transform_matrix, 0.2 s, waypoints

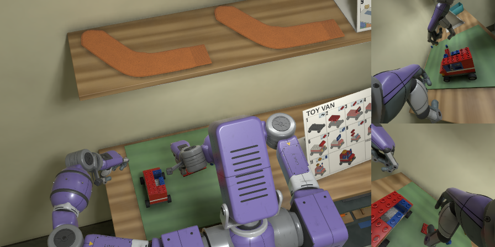R 493 89 908, 4 0 -100, 100 6 4, 29, tips 16 17 108, 16 77 108, 6 44 74, -10 40 67. L 516 313 893, 0 0 -100, -50 87 0, 25, tips 16 -19 107, 17 -75 107, 6 -43 74, -10 -40 65. Base. Camera -371 313 2361, 57 -16 -81, -28 -96 0
right matrix: -0.062 0.997 0.044 0.493 0.998 0.062 0.001 0.089 -0.002 0.044 -0.999 0.908; gripper: 0.029; thumb: 0.016 0.017 0.108; index: 0.016 0.077 0.108; middle: 0.006 0.044 0.074; ring: -0.010 0.040 0.067
left matrix: -0.867 -0.497 -0.002 0.516 -0.497 0.867 0.001 0.313 0.001 0.001 -1.000 0.893; gripper: 0.025; thumb: 0.016 -0.019 0.107; index: 0.017 -0.075 0.107; middle: 0.006 -0.043 0.074; ring: -0.010 -0.040 0.065
base: 0.000 0.000 0.000

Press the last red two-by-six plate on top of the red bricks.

right matrix: -0.097 0.995 0.028 0.509 0.995 0.097 0.003 0.050 0.001 0.028 -1.000 0.875; gripper: 0.026; thumb: 0.016 0.018 0.106; index: 0.017 0.074 0.107
left matrix: -0.867 -0.498 -0.002 0.517 -0.498 0.867 0.001 0.313 0.001 0.002 -1.000 0.892
